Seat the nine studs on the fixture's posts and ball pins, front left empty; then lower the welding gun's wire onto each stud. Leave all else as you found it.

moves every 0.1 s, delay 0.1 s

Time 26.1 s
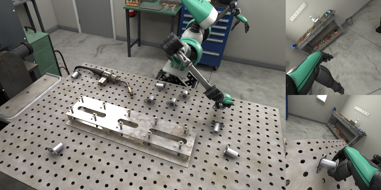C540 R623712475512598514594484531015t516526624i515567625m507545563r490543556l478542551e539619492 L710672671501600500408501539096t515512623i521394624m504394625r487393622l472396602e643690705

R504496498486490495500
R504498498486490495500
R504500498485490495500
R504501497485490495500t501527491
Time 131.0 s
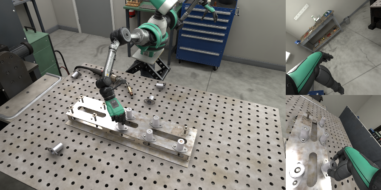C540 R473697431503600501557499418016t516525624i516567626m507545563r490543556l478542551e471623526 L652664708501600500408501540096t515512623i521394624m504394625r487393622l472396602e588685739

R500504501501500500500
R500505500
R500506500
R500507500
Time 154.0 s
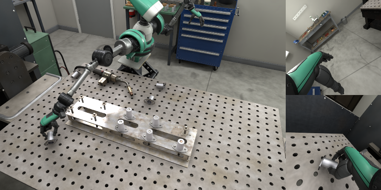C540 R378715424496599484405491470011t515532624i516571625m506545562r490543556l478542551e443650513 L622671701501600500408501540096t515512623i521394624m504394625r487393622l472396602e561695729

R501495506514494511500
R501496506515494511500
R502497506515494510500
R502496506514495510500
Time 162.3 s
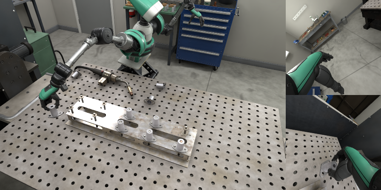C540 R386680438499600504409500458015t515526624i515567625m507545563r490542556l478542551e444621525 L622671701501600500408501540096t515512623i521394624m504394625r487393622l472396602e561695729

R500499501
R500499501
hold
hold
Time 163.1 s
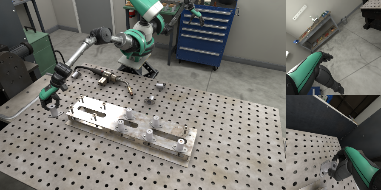C540 R386680439499600504409500458015t515527624i515567625m507545563r490542556l478542551e442622526 L622671701501600500408501540096t515512623i521394624m504394625r487393622l472396602e561695729

Re483511507
Re484513507
R501499500e484514506
Re485516505
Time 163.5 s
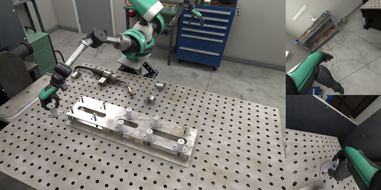C540 R386679439499600504409500458014t515527624i515567625m507545563r490542556l478542551e435626529 L622671701501600500408501540096t515512623i521394624m504394625r487393622l472396602e561695729

hold
R500499500e495507501
hold
Rt501515496r500501500
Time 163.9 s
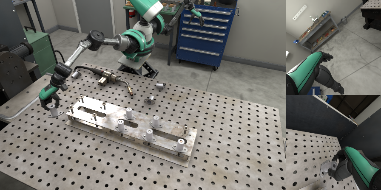C540 R386679439499600504409500458014t515527624i515567625m507545563r490542556l478542551e431631530 L622671701501600500408501540096t515512623i521394624m504394625r487393622l472396602e561695729

hold
R501499500
R510496502501502499500
R522493506502506498500
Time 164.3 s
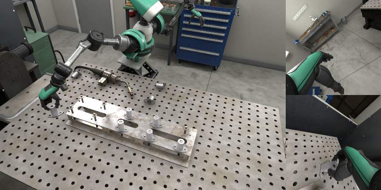C540 R386679439499600504409501458015t515526624i515567625m507545563r490543556l478542551e430631530 L622671701501600500408501540096t515512623i521394624m504394625r487393622l472396602e561695729

R536488510503511497500
R546484512503514496500
R551484513504515496500
R551485513504515496500
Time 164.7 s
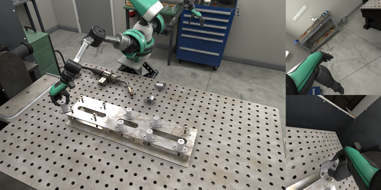C540 R402674443504600507404506473015t515526624i515567625m507545563r490543556l478542551e433625531 L622671701501600500408501540096t515512623i521394624m504394625r487393622l472396602e561695729

R546492511504516497500
R540499508503517499500
R535506504503518502500
R532511502503518504500
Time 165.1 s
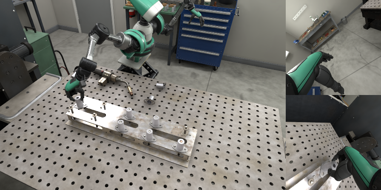C540 R420672447508599510400508496015t515526624i515567625m507545563r490543556l478542551e439620529 L622671701501600500408501540096t515512623i521394624m504394625r487393622l472396602e561695729

R529514501503518505500
R528515501502518505500
R523517501502515504500
R517519501502511503500
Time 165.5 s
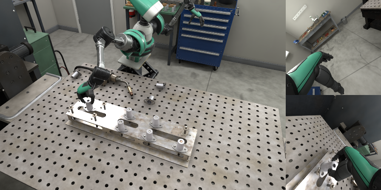C540 R432678447503599511402501521015t515526624i515567625m507545563r490543556l478542551e447622522 L622671701501600500408501540096t515512623i521394624m504394625r487393622l472396602e561695729

R510519501501506501500
R503517501
R500511500
hold
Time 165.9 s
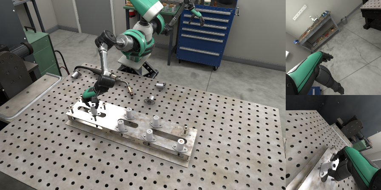C540 R435686447502599513404499529015t515526624i515567625m507545563r490543556l478542551e450626518 L622671701501600500408501540096t515512623i521394624m504394625r487393622l472396602e561695729

hold
hold
R499500499501500499500
R498501498502500499500
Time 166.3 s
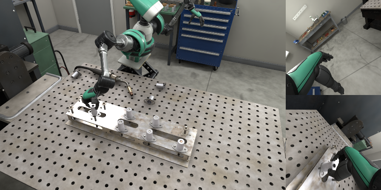C540 R435686447502599513404499529015t515526624i515567625m507545563r490543556l478542551e450626518 L622671701501600500408501540096t515512623i521394624m504394625r487393622l472396602e561695729

R499505498
R500509499501499500500
R500513500
R500516500
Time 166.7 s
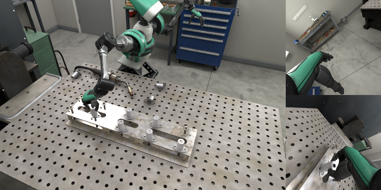C540 R435689446503599515404499528015t515526624i515567625m507545563r490543556l478542551e450628516 L622671701501600500408501540096t515512623i521394624m504394625r487393622l472396602e561695729

R500517500
R500515500
R500509501
R500503501
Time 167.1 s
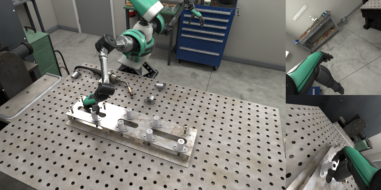C540 R435696446503599515404499528015t515526624i515567625m507545563r490543556l478542551e450630515 L622671701501600500408501540096t515512623i521394624m504394625r487393622l472396602e561695729

hold
hold
hold
R499500500501501499500
R499502500
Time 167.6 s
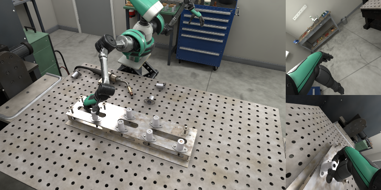C540 R435696446503599515404499528015t515526624i515567625m507545563r490543556l478542551e450630515 L622671701501600500408501540096t515512623i521394624m504394625r487393622l472396602e561695729

R499504500
R500506500
R500506500
R500506500
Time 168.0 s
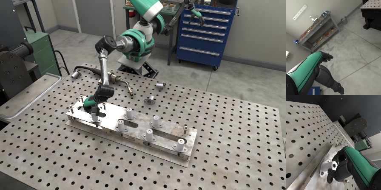C540 R434698446504599516404500529015t515526624i515567625m507545563r490543556l478542551e450632514 L622671701501600500408501540096t515512623i521394624m504394625r487393622l472396602e561695729

R500505500
R500503501
hold
hold
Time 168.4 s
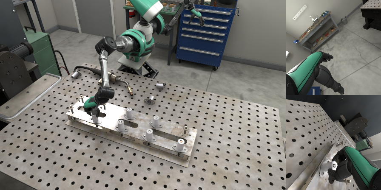C540 R434701446504599516404499529015t515526624i515567625m507545563r490543556l478542551e450632514 L622671701501600500408501540096t515512623i521394624m504394625r487393622l472396602e561695729

hold
Rt500512497i502487497
Rt500504499i501496499
R500499500t500499500i500501500
R500498500t500499500i500501500
Rt500498500i500502500
R500497500t500498500i500502500
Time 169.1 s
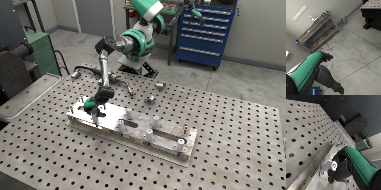C540 R434700446504599516404500529018t515524624i515569626m507545563r490543556l478542551e450632514 L622671701501600500408501540096t515512623i521394624m504394625r487393622l472396602e561695729

R500490500t500494500i500506500m500500502r500499501l500499501e497500501
R500481500t500491500i500509500m500499506r500499504l501498503
R501473501l501498505
R504470503m500500506r500499507
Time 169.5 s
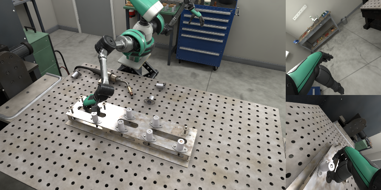C540 R434695446504599515404500529028t515518624i515577626m507544567r490541559l478540553e449632515 L622671701501600500408501540096t515512623i521394624m504394625r487393622l472396602e561695729

R513477510499501501500m500500506
R523487518497501501500r500499505l500500502
R533498527496500501500r500500502
R539504532495500501500l500500502
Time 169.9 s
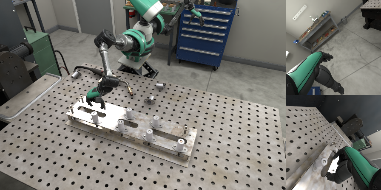C540 R441687451503599512404499529032t515515624i515579626m507544573r490540565l479539557e449625519 L622671701501600500408501540096t515512623i521394624m504394625r487393622l472396602e561695729

R543508534495500502500r500500501
R544508534495500502500l500500502
R544508534495500501500
R544508535495501501500
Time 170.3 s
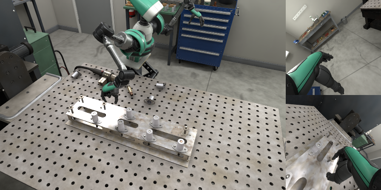C540 R458690465499600505404498529032t515515624i515579626m507544574r490540566l478539559e447617526 L622671701501600500408501540096t515512623i521394624m504394625r487393622l472396602e561695729

R543508534495501501500l501500500
R542508533495500501500
R543508533495500501500
R544508533495501501500
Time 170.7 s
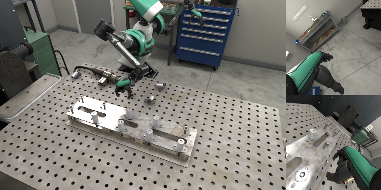C540 R476693478497600496404498529032t515515624i515579626m507544574r490540566l479539559e448614528 L622671701501600500408501540096t515512623i521394624m504394625r487393622l472396602e561695729

R545508533495501500500
R545508533495501500500
R545508533495501500500
R545508533494502501500
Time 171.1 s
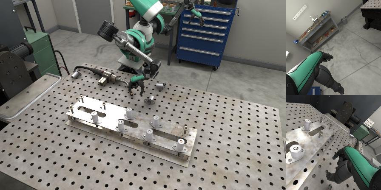C540 R494696491494599488405498531032t515515624i515579626m507544574r490540566l479539559e453614524 L622671701501600500408501540096t515512623i521394624m504394625r487393622l472396602e561695729

R546508533494502500500
R544509532495501500500
R538513527496501500500
R530519520497501500500
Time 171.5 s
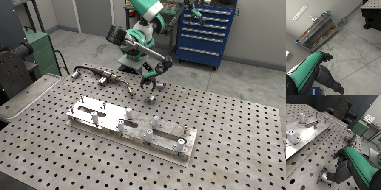C540 R511700504492598480405499532032t515515624i515579626m507544574r490540566l479539559e465617517 L622671701501600500408501540096t515512623i521394624m504394625r487393622l472396602e561695729

R518523510498501499500
R507523503
R501515499
hold
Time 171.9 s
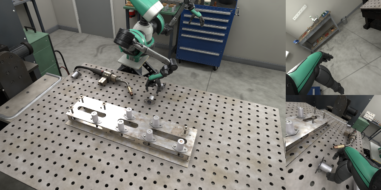C540 R518709507491597477406499533032t515515624i515579626m507544574r490540566l479539559e476620513 L622671701501600500408501540096t515512623i521394624m504394625r487393622l472396602e561695729

R500501500
hold
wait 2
R500500499
hold
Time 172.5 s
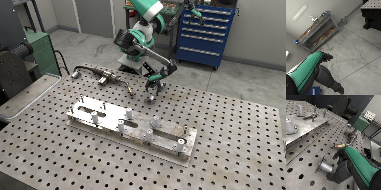C540 R518709507492597477406500533032t515515624i515579626m507544574r490540566l479539559e477621512 L622671701501600500408501540096t515512623i521394624m504394625r487393622l472396602e561695729

hold
hold
R499506500
R499513499
R498518499
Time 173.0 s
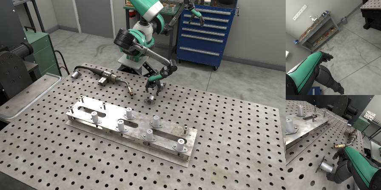C540 R518710507492597477406500533032t515515624i515579626m507544574r490540566l479539559e477621512 L622671701501600500408501540096t515512623i521394624m504394625r487393622l472396602e561695729

R498520499500499500500t500503500i500497500
R498518500t500505500i500495500
R498515500i500495500
R499511499t500504500i500494500
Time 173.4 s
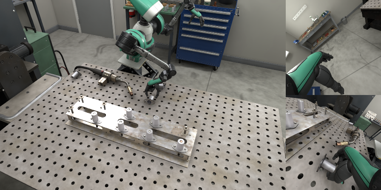C540 R517718507492597477405500532028t515517624i515577626m507544574r490540566l479539559e479624510 L622671701501600500408501540096t515512623i521394624m504394625r487393622l472396602e561695729

R500509498t500504500i500494500
R500505499i500494500
Rt500503500i500497500
Rt500503500i500500499
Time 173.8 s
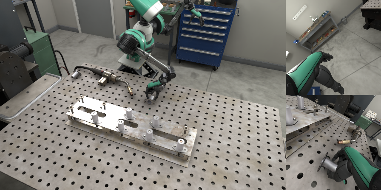C540 R517722506492597477405500532020t515522624i515570626m507544574r490540566l479539559e481626509 L622671701501600500408501540096t515512623i521394624m504394625r487393622l472396602e561695729

Rt500504500
Ri500501500
Rt500504500i500501500
R500499501t500505499i500495499r500500499
